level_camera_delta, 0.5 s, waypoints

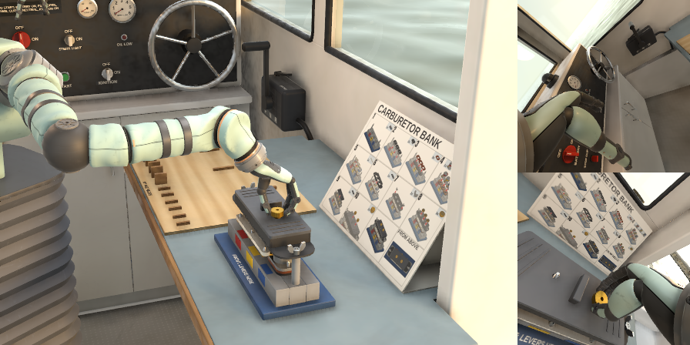R 36 626 1303, 0 100 0, 100 0 9, 18, tips 10 24 104, 18 53 105, 4 56 106. L -670 404 2166, 0 100 0, -63 0 -78, 81, tips 13 10 103, 18 -89 104, 3 -89 105. Base. Camera 786, 0 39 92, 100 0 0

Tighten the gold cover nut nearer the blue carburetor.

R500500498500503499484t506525490i499488496m500489495 L500500499500500500500
